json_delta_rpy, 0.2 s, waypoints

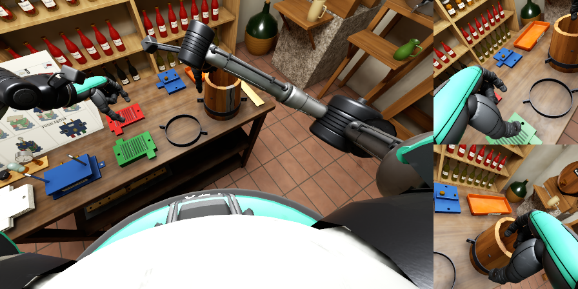R 502 -26 1080, 12 2 -99, 95 -28 11, 43, tips 15 4 125, 15 81 125, 6 43 75, -10 40 66, -21 39 59. L 425 210 1068, -4 -34 -94, -99 11 0, 39, tips 15 -9 125, 15 -82 126, 6 -44 74, -10 -40 67, -21 -39 60. Base. Head -8 62. Camera 66 -8 1459, 46 -7 -89, -14 -99 0

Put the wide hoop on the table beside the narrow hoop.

{"right": {"position": {"x": 7.0, "y": -56.6, "z": -0.3}, "rotation": {"roll": 3.1, "pitch": 0.5, "yaw": 2.0}, "grip": 0.35, "thumb": {"thumb_x": 0.0, "thumb_y": 7.0, "thumb_z": -1.0}, "index": {"index_x": 0.0, "index_y": -12.0, "index_z": 0.0}, "middle": {"middle_x": 0.0, "middle_y": 0.0, "middle_z": -0.1}, "ring": {"ring_x": 0.0, "ring_y": 0.1, "ring_z": 0.1}, "little": {"little_x": 0.2, "little_y": 0.1, "little_z": -0.1}}, "left": {"position": {"x": 30.6, "y": -34.6, "z": -17.3}, "grip": 0.24, "thumb": {"thumb_x": 0.0, "thumb_y": -10.8, "thumb_z": -0.2}, "index": {"index_x": 0.0, "index_y": 11.0, "index_z": 0.0}, "middle": {"middle_x": 0.0, "middle_y": 0.3, "middle_z": 0.0}, "ring": {"ring_x": 0.0, "ring_y": 0.0, "ring_z": -0.5}, "little": {"little_x": 0.3, "little_y": 0.1, "little_z": 0.1}}, "base": {"forward": 0.0, "left": 0.2, "turn_left": 0.0}}
